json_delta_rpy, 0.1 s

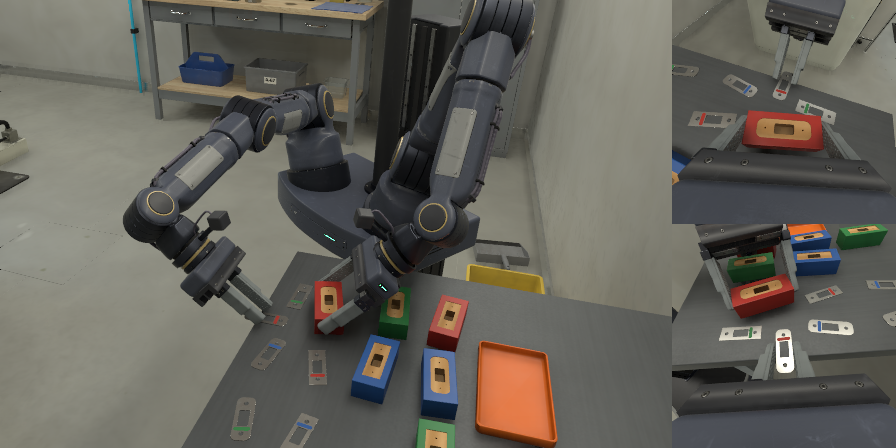R 492 281 15, -48 60 -63, 78 62 0, 25. L 405 343 30, 59 -43 -68, -59 -81 0, 100. Camera 857 903 578, -55 -67 -49, -79 61 5

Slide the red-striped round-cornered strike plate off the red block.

{"right": {"grip": 0.21}, "left": {"position": {"x": -0.1, "y": -1.3, "z": -1.5}, "rotation": {"roll": 0.0, "pitch": 0.0, "yaw": 0.2}, "grip": 1.00}}
